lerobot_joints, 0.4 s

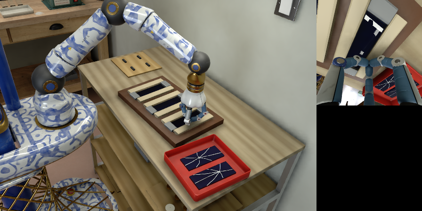R joints 12 43 -40 87 30 62 30, 468 -317 889, -1 1 -100, 2 -100 -1, 3, tips 0 -10 133, 8 5 132, -8 5 133. Torso joints 486. Base. Camera -147 -930 1592, 48 64 -59, 81 -58 3
{"j1.pos": 11.7, "j2.pos": 43.5, "j3.pos": -40.0, "j4.pos": 87.1, "j5.pos": 30.3, "j6.pos": 61.7, "j7.pos": 29.7, "grip.pos": 2, "thumb_x.pos": 0.0, "thumb_y.pos": -9.9, "thumb_z.pos": 132.7, "index_x.pos": 8.0, "index_y.pos": 4.7, "index_z.pos": 132.3, "middle_x.pos": -8.4, "middle_y.pos": 4.5, "middle_z.pos": 132.5, "t1.pos": 486.5, "forward.pos": 0.0, "left.pos": 0.0, "turn_left.pos": 0.0}

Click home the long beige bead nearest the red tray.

{"j1.pos": 13.4, "j2.pos": 47.6, "j3.pos": -38.3, "j4.pos": 83.5, "j5.pos": 32.1, "j6.pos": 60.6, "j7.pos": 30.0, "grip.pos": 3, "thumb_x.pos": 0.0, "thumb_y.pos": -10.1, "thumb_z.pos": 132.9, "index_x.pos": 8.2, "index_y.pos": 5.0, "index_z.pos": 132.5, "middle_x.pos": -8.8, "middle_y.pos": 4.6, "middle_z.pos": 132.8, "t1.pos": 486.4, "forward.pos": 0.0, "left.pos": 0.1, "turn_left.pos": 0.0}
